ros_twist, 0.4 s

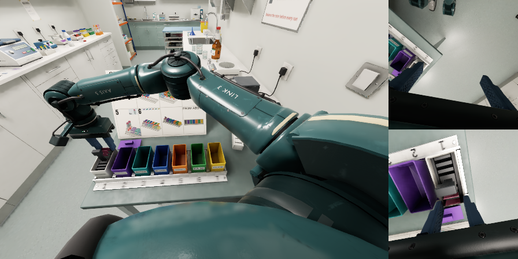R 520 55 91, 0 0 -100, 51 86 0, 38. L 345 233 282, 0 0 -100, 0 100 0, 110. Base. Head -34 45. Camera 97 -46 469, 59 -40 -70, -57 -82 0

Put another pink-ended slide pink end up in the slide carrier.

right_twist: {linear: {x: -0.023, y: -0.062, z: 0.117}, angular: {x: -0.01, y: 0.01, z: -0.03}}
right_gripper: {position: 0.038}
left_twist: {linear: {x: 0.000, y: 0.000, z: 0.000}, angular: {x: 0.00, y: 0.00, z: 0.00}}
left_gripper: {position: 0.110}
cmd_vel: {linear: {x: 0.000, y: 0.000}, angular: {z: 0.000}}
head: {pan: 0.00, tilt: 0.00}
